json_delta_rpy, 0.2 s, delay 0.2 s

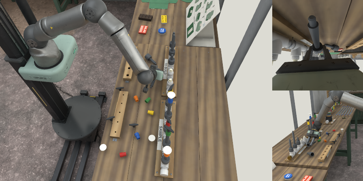R 654 34 49, 20 73 -65, -97 23 -4, 33. Camera 700 -746 959, -13 57 -81, 99 15 -5

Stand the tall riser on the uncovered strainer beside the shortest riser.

{"arm": {"position": {"x": 1.4, "y": -0.4, "z": 5.0}, "rotation": {"roll": 1.2, "pitch": 5.5, "yaw": -6.2}, "grip": 0.01}}
